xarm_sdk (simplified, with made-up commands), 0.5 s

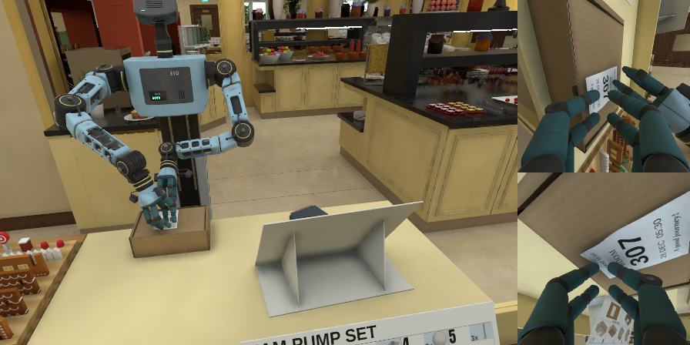R 553 2 907, 21 38 -90, -88 47 -1, 10, tips 18 -13 131, 19 13 131, -19 14 131, -19 -15 131. L 437 -12 918, 85 0 -52, 52 -1 85, 10, tips 18 13 131, 19 -13 131, -19 -13 131, -19 13 131. Base. Camera 1434 212 1491, -89 10 -44, 13 99 -3
right.set_servo_cartesian([552.8, 2.2, 906.5, -179.4, 25.8, -117.8])
right.set_gripper_position(77)
right.move_thumb(18.2, -13.4, 130.9)
right.move_index(18.6, 12.9, 131.0)
right.move_middle(-18.6, 14.4, 131.2)
right.move_ring(-18.6, -14.6, 131.3)
left.set_servo_cartesian([437.2, -12.1, 917.9, 121.5, -0.2, 89.7])
left.set_gripper_position(75)
left.move_thumb(18.3, 13.2, 131.1)
left.move_index(18.6, -12.9, 130.8)
left.move_middle(-18.6, -12.6, 130.7)
left.move_ring(-18.6, 12.8, 131.0)
base.move(0.0, 0.0, 0.0)

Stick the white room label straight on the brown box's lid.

right.set_servo_cartesian([546.3, 4.1, 908.8, -180.0, 25.9, -117.6])
right.set_gripper_position(205)
right.move_thumb(19.3, -26.3, 133.9)
right.move_index(18.6, 16.9, 132.0)
right.move_middle(-18.6, 14.7, 131.3)
right.move_ring(-18.6, -14.5, 131.5)
left.set_servo_cartesian([389.2, 26.8, 941.7, 107.2, -0.2, 90.6])
left.set_gripper_position(76)
left.move_thumb(18.3, 13.2, 131.0)
left.move_index(18.6, -13.0, 130.8)
left.move_middle(-18.6, -12.0, 130.6)
base.move(0.0, -0.1, 0.0)
